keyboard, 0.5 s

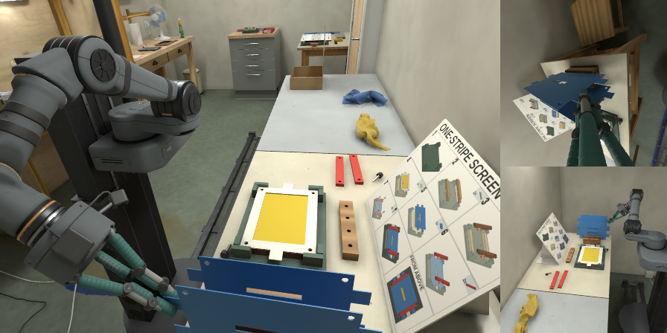R -148 404 280, 70 70 -11, -69 64 -33, 5. Base. Camera 572, -4 52 85, 100 7 0

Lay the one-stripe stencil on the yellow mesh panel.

> a2 r119 i1 x5
